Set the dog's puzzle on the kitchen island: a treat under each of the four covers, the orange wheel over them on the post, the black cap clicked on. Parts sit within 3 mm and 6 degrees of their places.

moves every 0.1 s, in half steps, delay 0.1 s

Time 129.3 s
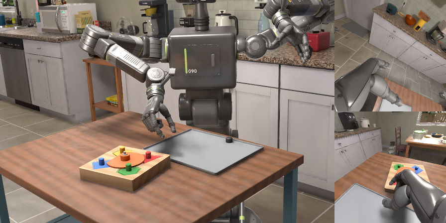C517 R492622603547581464442497418029t515516625i515578626m506543574r490541566l478539559e423551677 L599562627458553426410464525096t515512623i521394624m504394625r487393622l472396602e659536713

R549498526502458499500e490508507
R549496526502458499500e491512504
R550500528501458502500e494510501
R550498528501458502500
R550498528501456502500
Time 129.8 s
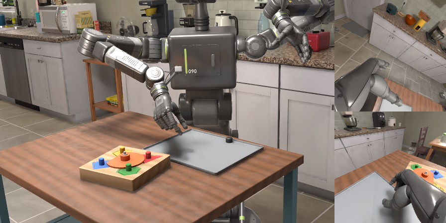C517 R505622610555582483474498403029t515516625i515578626m506543574r490541566l478539559e421554678 L599562627458553426410464525096t515512623i521394624m504394625r487393622l472396602e659537713

R549498526500456500500e510492493
R551498525500456500500e518492487
R551498525500458500500
R552498527501458502500
R552502527501458502500
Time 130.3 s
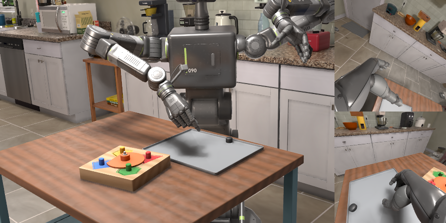C517 R517622617557582504510498401029t515516625i515578626m506543574r490541566l478539559e425551676 L599562627458553426410464525096t515512623i521394624m504394625r487393622l472396602e659536713

R552504527501458502500
R551508525501458502500
R549512526501458502500
R550518528501458502500e600464475
R551530530501464502500e567500474
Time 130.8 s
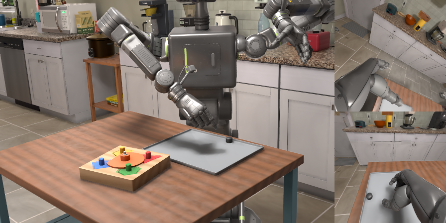C517 R530625624550583524544499410029t515516625i515578626m506543574r490541566l478539559e444536670 L599562627458553426410464525096t515512623i521394624m504394625r487393622l472396602e659536713

R547540527503472501500
R536540521502484499500
R522532514
R510518508
hold
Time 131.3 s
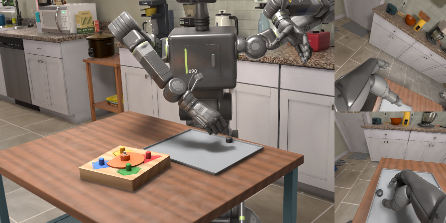C517 R539633629545583533558500419029t515516625i515578626m506543574r490541566l478539559e455540664 L599562626458553426410464525096t515512623i521394624m504394625r487393622l472396602e658536713

hold
hold
R505506506t500505500i500494500
R511514510
R518524516t500503499i500496499
R523528518t500509498i501491498m500500499r500500498l501500499
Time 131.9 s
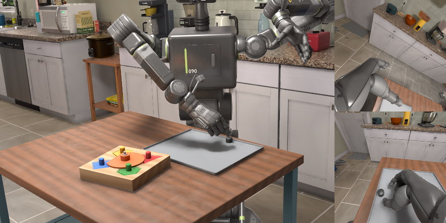C517 R540635630545583533558500418024t515519625i515573626m507543574r490541566l478539559e454543663 L599562627458553426410464525096t515512623i521394624m504394625r487393622l472396602e659536713

R522530519t500501500i500499500m500500501r500499500l501500500
R517526514
R511520510r500500501
R508514507i500502500
R504506505i500501500
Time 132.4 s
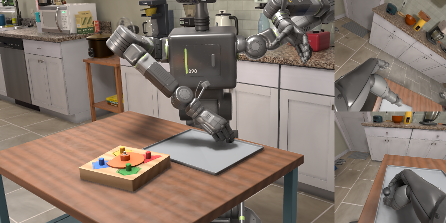C517 R545641633545583533558500419020t515522624i515571626m507543575r490540566l479539559e453553660 L599562627458553426410464525096t515512623i521394624m504394625r487393622l472396602e658536713

hold
hold
hold
R498498501t500505500i500494500
hold
Rt500505500i500494500
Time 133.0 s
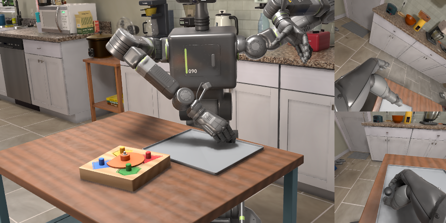C517 R546643634545583532558500418018t515524624i515570626m507543575r490540566l479539559e452555660 L599562627458553426410464525096t515512623i521394624m504394625r487393622l472396602e658536713

Rt500504500i500494500
Rt500504500i500494500
Rt500504500i500496500
Rt500506499i501493498m500500499r500500499
Rt501512497i502488496m500500497r500500497l500500498
Rt501518494i503482493
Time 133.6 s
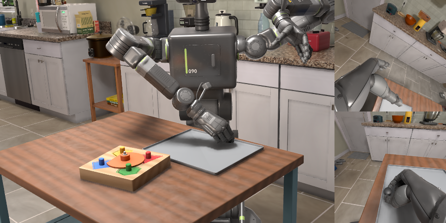C517 R546642634545583532558500418011t515527625i515564626m507543575r490540566l479539559e452555660 L599562627458553426410464525096t515512623i521394624m504394625r487393622l472396602e658536713

Rm500500497r500500497l501500497
Rt501519494i503482494m500500497r500500497
Rm500500497r500500497l501501497
Rm500500497r500500497
hold
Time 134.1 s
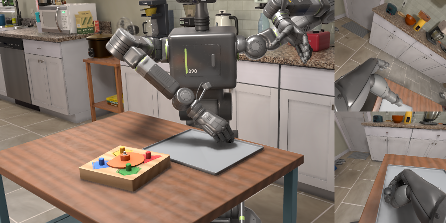C517 R546642634545583532558500418009t515529624i516562625m507544570r490540562l479539556e452555660 L599562627458553426410464525096t515512623i521394624m504394625r487393622l472396602e658536713

Rm500500497r500501497l500500498
R498496501
R498484501t502518495m500500497r500501497l500500498
R493470499
R477456488499502498500m500500497r500501498l500501499
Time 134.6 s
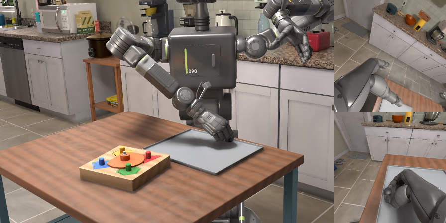C517 R546641634545583532558500418009t515529624i516563626m507544565r490541558l479540552e452554660 L599562626458553426410464525096t515512623i521394624m504394625r487393622l472396602e659536713

R457452478500506500500
R437456467500518500500
R423466460500528500500m500501499r499501499l500501499
R415478457500536500500
R414482455500540500500
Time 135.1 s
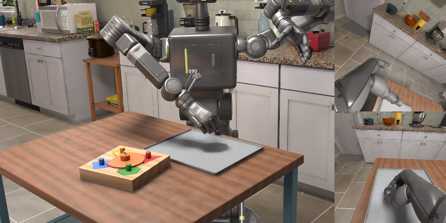C517 R533632626550583526547500412010t515529624i516563626m507544563r490542556l478541551e447544665 L599562627458553426410464525096t515512623i521394624m504394625r487393622l472396602e658536713

R418486458500540500500
R419488457500540500500
R422488458500540500500
R419488457500540500500
R419488457500540500500e452522530
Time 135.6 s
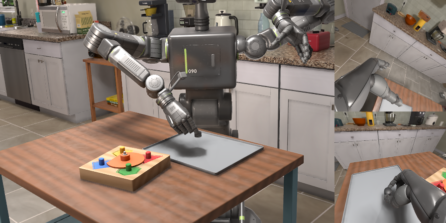C517 R514629615555583508515500401010t515529624i516563626m507545562r490542556l478542551e429550673 L599562627458553426410464525096t515512623i521394624m504394625r487393622l472396602e659536713

R419486457500540500500e460514529
R422486458500540500500
R422488458500540500500t503518495r500501500e467530524
R422488458500540500500
R419488457500540500500
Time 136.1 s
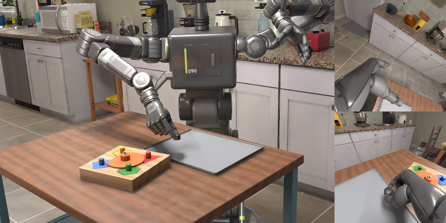C517 R495626604555583490482500402010t515529624i516563626m507545562r490543556l478542551e419555680 L599562627458553426410464525096t515512623i521394624m504394625r487393622l472396602e659536713

R422486458498538501500
R421486456498540501500
R423488456500540500500
R423488456500540500500
R424488457500540500500e505496496
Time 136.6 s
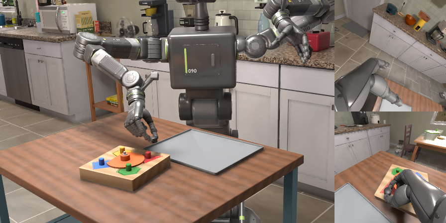C517 R476623593549583473451500413010t516529624i516563626m507545562r490543556l478542551e415558683 L599562627458553426410464525096t515512623i521394624m504394625r487393622l472396602e659536713

R421488456500538500500e505496496
R424492457500530500500e505498496
R432498460500520500500e501506497
R450504472498510501500e501506497
R468512483
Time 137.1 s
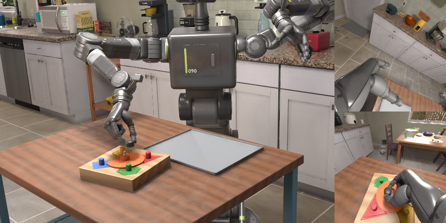C517 R459622582541583461431500427010t516529624i516563626m507545562r490543556l478542551e416558682 L599562627458553426410464525096t515512623i521394624m504394625r487393622l472396602e659536713

R485508491
hold
hold
R501498502500502500500
R499498503
hold
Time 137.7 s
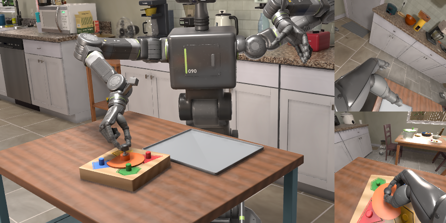C517 R456624580540583461431500428010t516529624i516563626m507545562r490543556l478542551e416559682 L599562627458553426410464525096t515512623i521394624m504394625r487393622l472396602e659536713

hold
R498500505
R497504508
R497508508
R498510505
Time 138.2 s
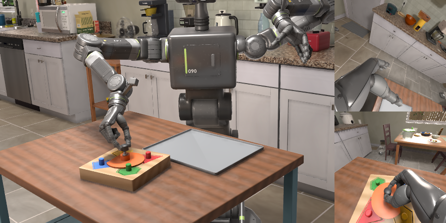C517 R455624581540583461430500428010t516529624i516563626m507545562r490543556l478542551e415559682 L599562626458553426410464525096t515512623i521394624m504394625r487393622l472396602e659536713

R498510501
R498508501
R498508501
hold
R501502502
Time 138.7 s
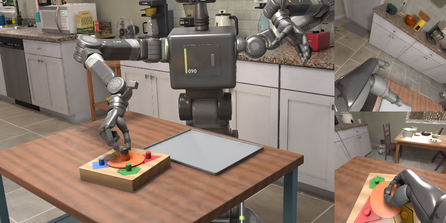C517 R455627581540583461430500428010t516529624i516563626m507545562r490543556l478542551e415561682 L599562626458553426410464525096t515512623i521394624m504394625r487393622l472396602e659536713

hold
hold
hold
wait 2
R501498502
hold
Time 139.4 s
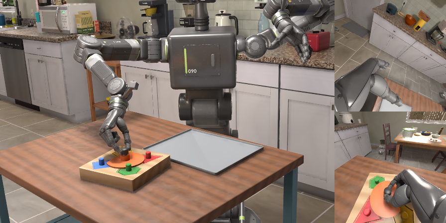C517 R455627581540583461430500428010t516529624i516563626m507545562r490543556l478542551e415561682 L599562626458553426410464525096t515512623i521394624m504394625r487393622l472396602e659536713

hold
R501500502t502528489i505472488m500500501r500500501l500500501
R501502502t504539481i508461479
R501504502t504540480i508461478
R499506503i508460478r500500499
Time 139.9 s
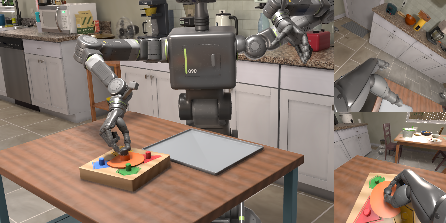C517 R455627581540583460430500428009t516530624i515563626m507545563r490543557l478542551e415561682 L599562626458553426410464525096t515512623i521394624m504394625r487393622l472396602e659536713

R499508503l501500499
R499512503
R499514503
R499516503
R497518503
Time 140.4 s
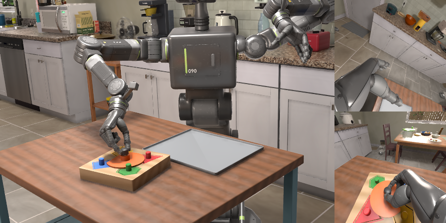C517 R455628581540582460430499428008t516531624i516563626m507545563r490543556l478542551e415562682 L599562627458553426410464525096t515512623i521394624m504394625r487393622l472396602e659536713

R496520502
R498520501
R498518501
Rt503537482i508459477m500500499
hold
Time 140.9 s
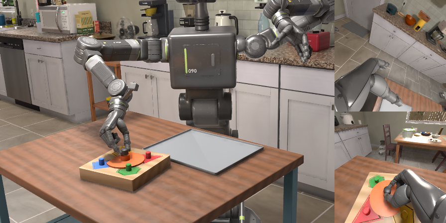C517 R455628582540582459430499428008t517531624i515563626m507545563r490543556l478542551e415562682 L599562627458553426410464525096t515512623i521394624m504394625r487393622l472396602e659536713

hold
R500512500t501531486i507465483
R500506500t499524491i505472488
R499500498t499520493i504476491
R502496499t499517495i504479493
Rt499516496i503481494
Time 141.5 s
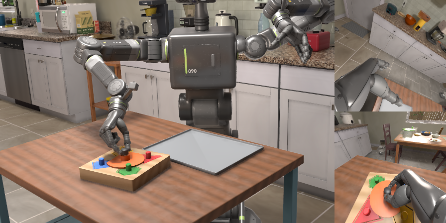C517 R455628581540582460430500428009t516530624i515563626m507545562r490543556l478542551e415562682 L599562627458553426410464525096t515512623i521394624m504394625r487393622l472396602e659536713

Rt500515496i503483495
Rt501514496i502484495
R501500502t501513496i503485495
Rt501512497i502486496
Rt501511497
R501496502t500511497i501487496
R501494502
hold
R501492502
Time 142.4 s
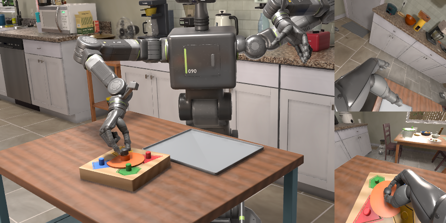C517 R455627581540583461430500428010t515529624i515564626m507545562r490543556l478542551e415561682 L599562626458553426410464525096t515512623i521394624m504394625r487393622l472396602e659536713

R501490502
R501498502t501510497
hold
R499498503
hold
hold
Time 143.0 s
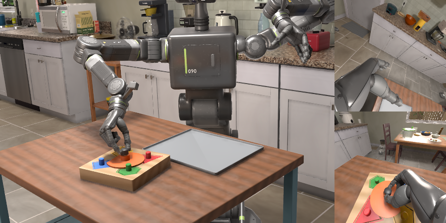C517 R455627581540583460430500429010t514529624i515563626m507545562r490543556l478542551e415562682 L599562626458553426410464525096t515512623i521394624m504394625r487393622l472396602e659536713

hold
Rt502510498i502489497
Rt501505499i501495499
Rt500499500i500501500
hold
Rt500498500i500501500
Rt500498500i500502500
Rt500496500i500503500
Rt500491500i500510499m500499505r500498504l500499503
R498492501t500487500i500514499m500499506r500499504
R498484501t500484500i500516500m499500506r500498507l501498506
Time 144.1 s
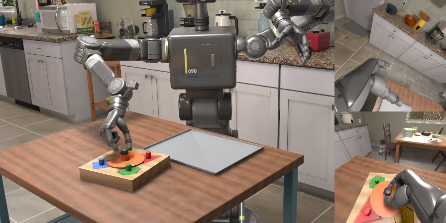C517 R455627581540583461430500428019t514523624i515569626m507544563r490542556l478541551e415562682 L599562627458553426410464525096t515512623i521394624m504394625r487393622l472396602e659536713

R499472503t501482500i500517500m499500506l500499503
R499462503t501484500i500515500m500500506r500500504
R494440507499500498500t500490500r500500502l500500502
R484424514497500497500m500500502r500500502
R466414533493498494500
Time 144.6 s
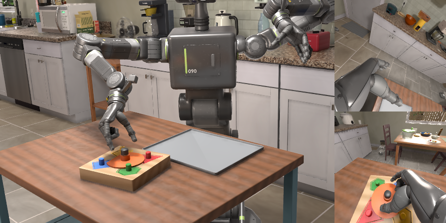C517 R455620582540583461430500429054t515499625i515594626m507544573r490541564l478540556e414558684 L599562626458553426410464525096t515512623i521394624m504394625r487393622l472396602e659536713

R447420552492498493500r500500502l501500502
R429432571491500491500e442488601
R421446577491500491500
R427460572493500490500
R436468562494500492500
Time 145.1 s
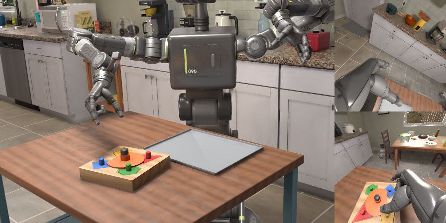C517 R442603594545577455430499428056t514498625i515595625m506544574r490541566l479539559e403554703 L599562627458553426410464525096t515512623i521394624m504394625r487393622l472396602e659537712

R454476545
R470484531
R487490515
R495496504
hold
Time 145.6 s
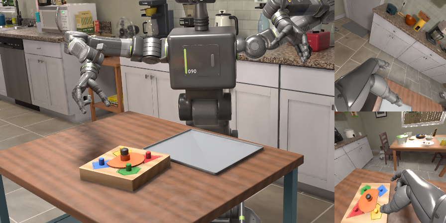C517 R432597604548574453430500428056t514498625i515595625m506544574r490541566l479539559e397558718 L599562627458553426410464525096t515512623i521394624m504394625r487393622l472396602e659537713

hold
hold
hold
R499498498
hold
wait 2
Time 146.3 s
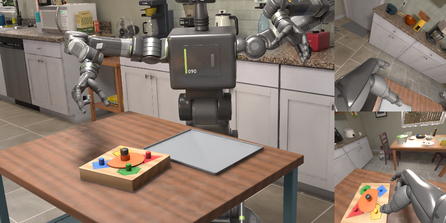C517 R432597604548574453430500428056t514498625i515595625m506544574r490541566l479539559e397558718 L599562627458553426410464525096t515512623i521394624m504394625r487393622l472396602e659537713

R500500500
hold
hold
hold
hold
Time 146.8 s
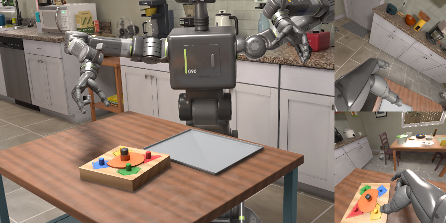C517 R432597604548575453430500428056t514498625i515595625m506544574r490541566l479539559e397558718 L599562627458553426410464525096t515512623i521394624m504394625r487393622l472396602e659537713

hold
hold
hold
hold
hold
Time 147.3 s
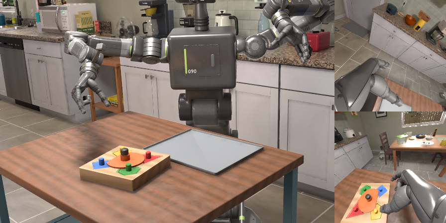C517 R432597604548575453430500428056t514498625i515595625m506544574r490541566l479539559e397558718 L599562627458553426410464525096t515512623i521394624m504394625r487393622l472396602e659537713

done
